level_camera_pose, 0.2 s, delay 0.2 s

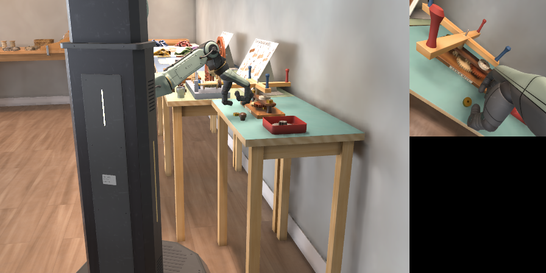R 132 373 1662, 0 100 0, 99 0 16, 21, tips 22 28 129, 22 84 131, 8 52 89, -13 49 80. Base. Camera 1216, 0 29 96, 100 1 0
R533593666500600500599500516021t500500500i500500500m500500500r500500500 B500500500

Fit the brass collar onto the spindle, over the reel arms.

R533602668500600500599500515021m500500499r500500499
